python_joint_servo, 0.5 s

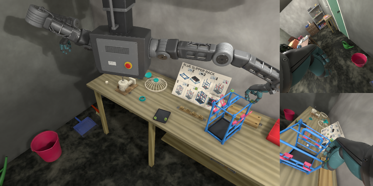R joints 33 100 -115 33 14 95 37, 59 -817 296, -1 0 -100, 66 75 -1, 26, tips 15 26 125, 23 67 125, 6 67 125, -10 40 66. L joints 43 144 -54 140 108 -101 166, 113 522 453, -1 1 -100, 95 -30 -1, 26, tips 15 -26 124, 24 -68 126, 6 -67 125, -10 -40 66. Torso joints 516. Base. Camera -968 -420 1078, 74 25 -63, 29 -96 -3
right.servo_j([0.576, 1.752, -2.008, 0.580, 0.237, 1.660, 0.642])
right.gripper.move(0.026)
right.move_thumb(0.015, 0.026, 0.125)
right.move_index(0.023, 0.067, 0.125)
right.move_middle(0.006, 0.067, 0.125)
right.move_ring(-0.010, 0.040, 0.066)
left.servo_j([0.742, 2.520, -0.943, 2.448, 1.882, -1.759, 2.894])
left.gripper.move(0.026)
left.move_thumb(0.015, -0.026, 0.124)
left.move_index(0.024, -0.068, 0.126)
left.move_middle(0.006, -0.067, 0.125)
left.move_ring(-0.010, -0.040, 0.066)
torso.move(0.516)
base.move(0.000, 0.000, 0.000)

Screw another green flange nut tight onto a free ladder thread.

right.servo_j([0.546, 1.812, -1.907, 0.621, 0.170, 1.670, 0.672])
right.move_thumb(0.015, 0.026, 0.124)
right.move_index(0.023, 0.066, 0.125)
left.gripper.move(0.027)
left.move_thumb(0.015, -0.025, 0.124)
left.move_middle(0.006, -0.068, 0.125)
left.move_ring(-0.010, -0.041, 0.065)
